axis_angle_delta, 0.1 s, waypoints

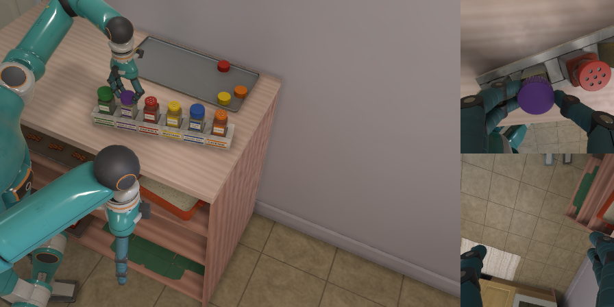R 510 -252 1150, 0 0 -100, 0 100 0, 126, tips 0 -75 146, 12 74 147, -12 74 147. L 375 326 996, 0 0 -100, 86 -51 0, 37, tips 0 27 145, 12 -26 147, -12 -27 146. Base. Camera 666 -685 1947, 3 65 -76, 100 5 8

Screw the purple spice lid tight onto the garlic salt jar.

right position: 0.0 0.0 0.0
left position: -0.2 -0.1 0.0; rotation: 0.00 0.00 -1.00 26.5; gripper: 2.2; thumb: 0.0 -1.6 -0.5; index: 0.0 1.3 -0.4; middle: 0.0 1.2 -0.3
base: 0.0 0.0 0.0
